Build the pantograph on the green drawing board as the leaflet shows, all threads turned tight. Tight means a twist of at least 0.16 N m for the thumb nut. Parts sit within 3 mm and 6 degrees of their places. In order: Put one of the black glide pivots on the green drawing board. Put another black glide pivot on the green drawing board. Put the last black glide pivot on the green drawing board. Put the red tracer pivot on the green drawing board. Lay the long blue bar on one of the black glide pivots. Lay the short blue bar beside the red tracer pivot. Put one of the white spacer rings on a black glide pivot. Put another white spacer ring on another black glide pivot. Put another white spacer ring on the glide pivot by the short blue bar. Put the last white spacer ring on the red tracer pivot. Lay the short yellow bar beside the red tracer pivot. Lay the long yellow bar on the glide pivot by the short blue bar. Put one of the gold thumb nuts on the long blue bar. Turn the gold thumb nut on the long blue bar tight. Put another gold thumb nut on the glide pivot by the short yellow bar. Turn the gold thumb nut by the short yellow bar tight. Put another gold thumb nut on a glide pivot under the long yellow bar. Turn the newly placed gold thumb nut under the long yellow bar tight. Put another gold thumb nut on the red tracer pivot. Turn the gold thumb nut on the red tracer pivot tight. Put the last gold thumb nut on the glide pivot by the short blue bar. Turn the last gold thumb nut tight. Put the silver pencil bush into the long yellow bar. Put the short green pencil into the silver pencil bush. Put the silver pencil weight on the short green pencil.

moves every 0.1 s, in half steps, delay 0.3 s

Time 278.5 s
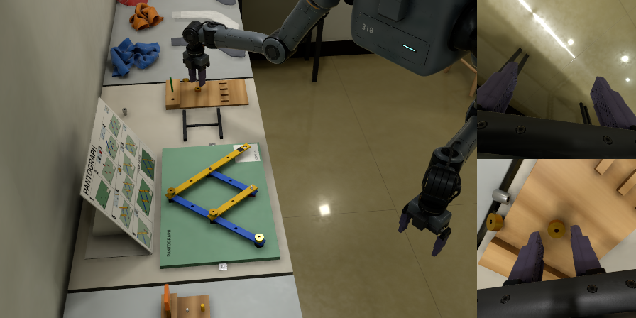C543 R460793681500600500580500439036e535724633 L620776469500600500565500424094e675726541

R498540498500506500500
R500528498
R500514500
hold
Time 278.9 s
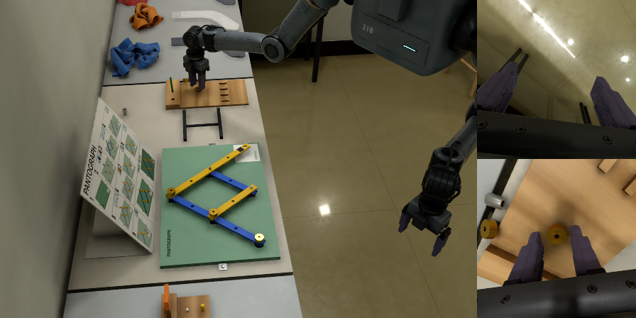C543 R459799681500600500577500437036e534723634 L620776469500600500565500424094e675726541

hold
hold
R500502500500500500464
hold
hold
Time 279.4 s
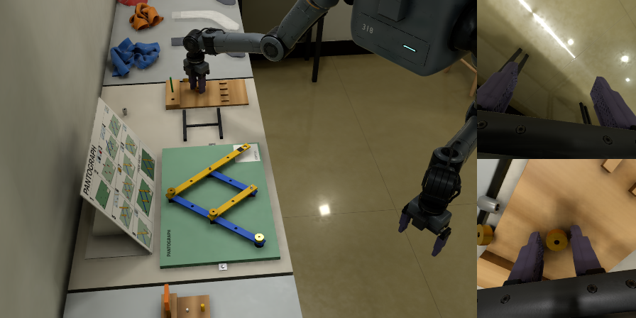C543 R459802680500600500577500436036e533723634 L620776469500600500565500424094e675726541

hold
hold
hold
R500494500
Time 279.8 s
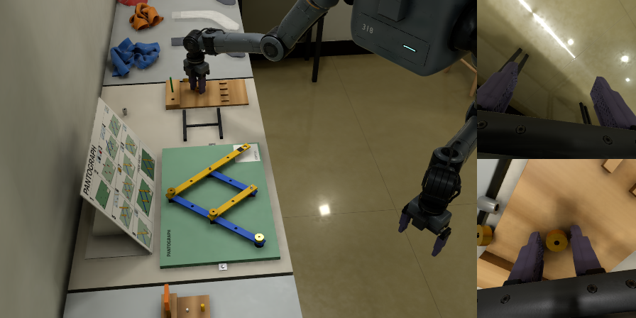C543 R459802680500600500577500436036e533723635 L620776469500600500565500424094e675726541

R500474500
R500450496500498502500
R507432477502488504500
R515428454505476507500
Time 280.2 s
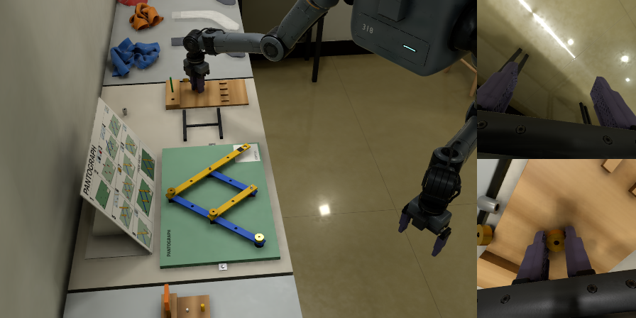C543 R459801680500600500577500436024e533723634 L620776469500600500565500424094e675726541

R524446429509462511500
R530468412511452511500
R533486403509448511500
R530496402509446511500
